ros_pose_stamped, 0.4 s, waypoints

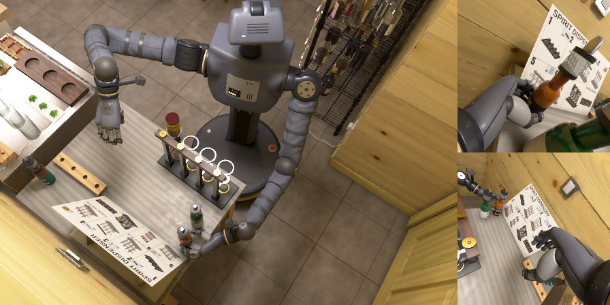R 440 -340 343, 0 0 -100, 97 25 0, 58, tips 15 10 124, 21 83 125, 4 83 125, -12 83 122, -28 86 109. L 668 -47 63, -12 -93 -35, -99 13 0, 41, tips 16 -19 124, 20 -75 125, 3 -75 126, -13 -72 122, -28 -71 109. Base. Camera 920 121 1463, -41 -8 -91, -27 96 4
right_pose: {position: {x: 0.4402, y: -0.3399, z: 0.3426}, orientation: {x: 0.611, y: 0.792, z: 0.001, w: 0.001}}
right_gripper: {position: 0.0583}
right_thumb: {thumb_x: 0.0151, thumb_y: 0.0101, thumb_z: 0.1243}
right_index: {index_x: 0.0209, index_y: 0.0835, index_z: 0.1254}
right_middle: {middle_x: 0.0040, middle_y: 0.0832, middle_z: 0.1255}
right_ring: {ring_x: -0.0123, ring_y: 0.0834, ring_z: 0.1216}
right_little: {little_x: -0.0276, little_y: 0.0855, little_z: 0.1095}
left_pose: {position: {x: 0.6682, y: -0.0466, z: 0.0631}, orientation: {x: 0.542, y: -0.616, z: 0.378, w: 0.430}}
left_gripper: {position: 0.0412}
left_thumb: {thumb_x: 0.0158, thumb_y: -0.0191, thumb_z: 0.1244}
left_index: {index_x: 0.0203, index_y: -0.0753, index_z: 0.1254}
left_middle: {middle_x: 0.0035, middle_y: -0.0754, middle_z: 0.1256}
left_ring: {ring_x: -0.0127, ring_y: -0.0722, ring_z: 0.1215}
left_little: {little_x: -0.0280, little_y: -0.0708, little_z: 0.1091}
base: {forward: 0.0000, left: 0.0000, turn_left: 0.000}

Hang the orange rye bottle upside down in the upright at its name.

right_pose: {position: {x: 0.4400, y: -0.3397, z: 0.3427}, orientation: {x: 0.611, y: 0.792, z: 0.001, w: 0.001}}
right_gripper: {position: 0.0580}
right_thumb: {thumb_x: 0.0151, thumb_y: 0.0095, thumb_z: 0.1243}
right_index: {index_x: 0.0209, index_y: 0.0833, index_z: 0.1254}
right_middle: {middle_x: 0.0040, middle_y: 0.0830, middle_z: 0.1255}
right_ring: {ring_x: -0.0123, ring_y: 0.0830, ring_z: 0.1216}
left_pose: {position: {x: 0.6833, y: -0.0461, z: 0.1815}, orientation: {x: 0.478, y: -0.703, z: 0.467, w: 0.242}}
left_gripper: {position: 0.0267}
left_thumb: {thumb_x: 0.0182, thumb_y: -0.0544, thumb_z: 0.1124}
left_index: {index_x: 0.0208, index_y: -0.0545, index_z: 0.1204}
left_middle: {middle_x: 0.0040, middle_y: -0.0631, middle_z: 0.1224}
left_ring: {ring_x: -0.0122, ring_y: -0.0682, ring_z: 0.1206}
left_little: {little_x: -0.0279, little_y: -0.0707, little_z: 0.1090}
base: {forward: 0.0001, left: 0.0000, turn_left: 0.000}
